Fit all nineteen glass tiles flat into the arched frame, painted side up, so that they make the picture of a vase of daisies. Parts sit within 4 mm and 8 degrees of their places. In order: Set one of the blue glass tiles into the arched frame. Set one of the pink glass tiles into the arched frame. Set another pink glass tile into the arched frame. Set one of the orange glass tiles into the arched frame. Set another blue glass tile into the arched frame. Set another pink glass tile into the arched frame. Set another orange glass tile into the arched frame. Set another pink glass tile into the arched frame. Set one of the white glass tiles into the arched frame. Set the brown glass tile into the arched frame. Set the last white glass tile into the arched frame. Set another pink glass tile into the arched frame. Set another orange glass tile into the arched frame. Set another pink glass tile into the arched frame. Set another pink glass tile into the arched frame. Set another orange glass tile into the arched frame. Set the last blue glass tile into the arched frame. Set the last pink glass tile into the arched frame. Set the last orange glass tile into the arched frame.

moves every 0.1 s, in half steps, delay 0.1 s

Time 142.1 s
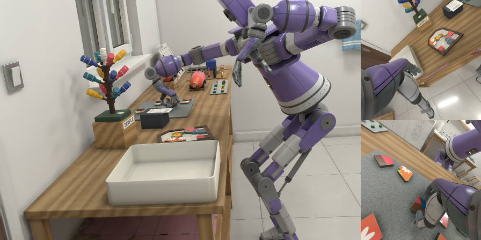C516 R471640809491600503596509474019t517522607i517569608m506544571r490540563e519572819 L560572613529594485595470496096t515512623i521394624m504394625r488393622e641533619

R515480485500512500500i502489496m500500497
R531482469500524500500m500500497r500500497
R547484448500536500500
R563482427500548500500t500510496m500500497r500501497
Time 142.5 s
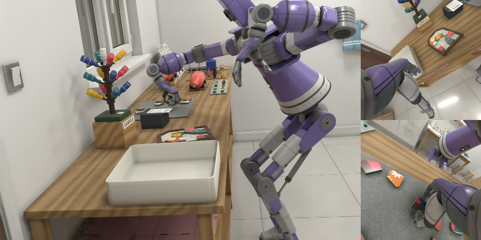C516 R475635804491600504592510462019t517522607i517569608m506544567r490540560e522570823 L560572613529594485595470496096t515512623i521394624m504394625r488393622e641533619

R575482410498562500500e556486547
R578484397498570500500e556482543
R577488389498572500500m500501498r500501499e549482535
R571490386498574500500e538490524
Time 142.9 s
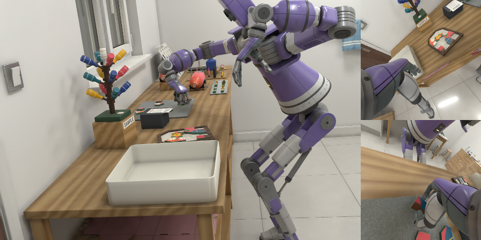C516 R491632784493599508566511425019t517522607i517569608m506544564r490541557e534568833 L560572613529594485595470496096t515512623i521394624m504394625r488393622e641532619

R565490381498576500500
R559494383496574500500r500501499
R548496388496568500500
R540498391498564500500
